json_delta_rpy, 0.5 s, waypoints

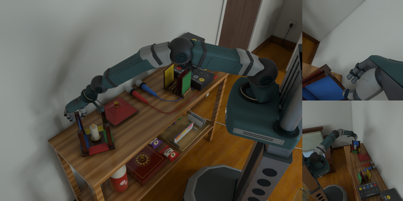R 791 274 200, 20 -13 -97, 81 57 9, 23, tips 15 28 124, 24 66 126, 6 66 126. Camera 180 909 1052, 26 -69 -68, -94 -35 -1

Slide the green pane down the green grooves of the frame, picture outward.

{"arm": {"position": {"x": -57.4, "y": -87.1, "z": 9.9}, "rotation": {"roll": 7.1, "pitch": 19.1, "yaw": -26.2}, "grip": 0.18, "thumb": {"thumb_x": 0.5, "thumb_y": 3.2, "thumb_z": 0.7}, "index": {"index_x": -0.3, "index_y": -3.0, "index_z": 0.0}, "middle": {"middle_x": 0.0, "middle_y": -3.5, "middle_z": 0.0}}}
